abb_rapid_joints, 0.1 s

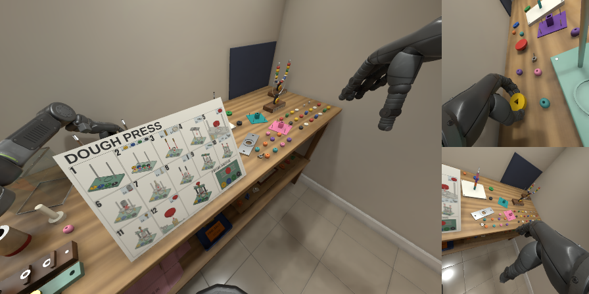R joints 138 56 -83 109 -86 98 -127, 443 -239 329, 0 0 -100, 100 0 0, 96, tips 15 -12 123, 21 106 124, 4 106 125, -13 107 122, -28 104 102. L joints 90 58 -75 45 105 -64 -43, 624 519 32, 0 0 -100, -91 42 0, 37, tips 15 -21 124, 24 -73 126, 6 -74 125, -10 -41 58, -21 -40 52. Torso joints 192. Base. Head 5 33. Camera 158 9 463, 74 7 -66, 9 -100 -1
T_ROB_R: MoveAbsJ [137.8,55.8,-83.2,108.6,-85.9,97.9,-126.8], vmax, fine, tool0;
T_ROB_R: g_MoveTo 96.0;
T_ROB_R: Set_thumb [14.9,-12.0,123.1];
T_ROB_R: Set_index [21.1,105.6,124.2];
T_ROB_R: Set_middle [3.9,106.3,125.3];
T_ROB_R: Set_ring [-12.5,106.7,121.6];
T_ROB_R: Set_little [-28.1,104.4,102.2];
T_ROB_L: MoveAbsJ [89.6,57.5,-74.5,45.4,105.5,-63.5,-42.9], vmax, fine, tool0;
T_ROB_L: g_MoveTo 36.8;
T_ROB_L: Set_thumb [15.0,-21.4,124.2];
T_ROB_L: Set_index [23.8,-72.8,125.6];
T_ROB_L: Set_middle [6.2,-73.7,125.0];
T_ROB_L: Set_ring [-9.5,-40.7,57.6];
T_ROB_L: Set_little [-21.3,-40.1,52.4];
Set_torso [192.4];
Set_base [0.0,0.0,0.0];
Set_head [5.0,32.9];

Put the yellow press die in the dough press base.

T_ROB_L: MoveAbsJ [95.3,57.1,-73.7,44.8,102.6,-69.2,-40.8], vmax, fine, tool0;
T_ROB_L: g_MoveTo 21.9;
T_ROB_L: Set_thumb [16.9,-40.8,119.5];
T_ROB_L: Set_index [22.5,-61.4,123.4];
T_ROB_L: Set_middle [6.0,-63.8,122.1];
T_ROB_L: Set_ring [-9.6,-41.0,57.1];
T_ROB_L: Set_little [-21.2,-40.9,51.5];
Set_base [0.0,-0.2,0.0];
Set_head [4.8,33.1];
